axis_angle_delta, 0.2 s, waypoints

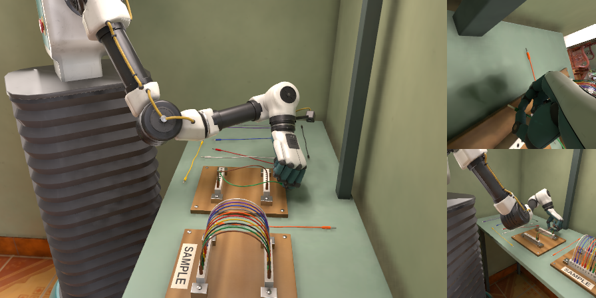R 328 -519 20, -31 10 -95, -5 -100 -8, 0, tips 18 37 106, 19 51 108, 7 44 66, -10 41 58, -22 40 53. Base. Camera -186 -1141 513, 44 78 -44, 87 -49 -1

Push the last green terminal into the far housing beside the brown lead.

position: 0.0 0.0 0.1; thumb: 0.3 2.3 -1.6; index: 0.6 -2.2 -2.0; middle: 0.0 0.0 -0.2; ring: 0.0 0.0 -0.2; little: 0.0 0.1 -0.1
base: 0.0 0.0 0.0
